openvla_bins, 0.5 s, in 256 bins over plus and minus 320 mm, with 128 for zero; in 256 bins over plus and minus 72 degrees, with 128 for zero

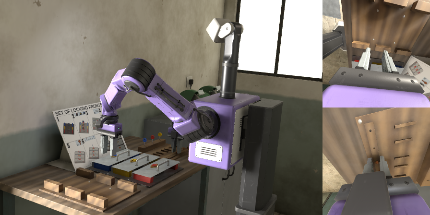R 82 229 2218, -6 98 19, -86 -15 50, 22. L -214 180 1692, -6 98 19, -85 -15 51, 36. Base. Camera 667, 6 -98 -19

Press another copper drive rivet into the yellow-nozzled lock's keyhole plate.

128 128 128 128 128 128 1 128 128 128 128 128 128 97 128 128 128
